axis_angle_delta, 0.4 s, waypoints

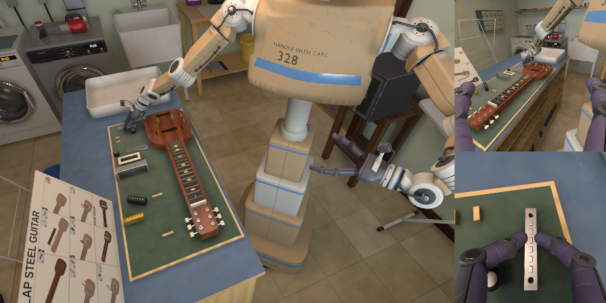R 202 -808 25, 36 -56 -75, -84 -55 1, 7, tips 0 -11 144, 0 12 146. L 381 127 372, -25 -97 -7, -97 25 0, 126, tips 0 75 146, 0 -74 147. Base. Camera 950 72 888, -64 -27 -71, -38 92 -1

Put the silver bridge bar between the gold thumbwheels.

right position: -0.6 1.3 7.2; rotation: 0.02 0.09 1.00 0.8; gripper: 0.0; thumb: 0.0 2.9 -1.8; index: 0.0 -4.3 -3.1
left position: 0.0 0.0 0.0
base: 0.0 0.0 0.0
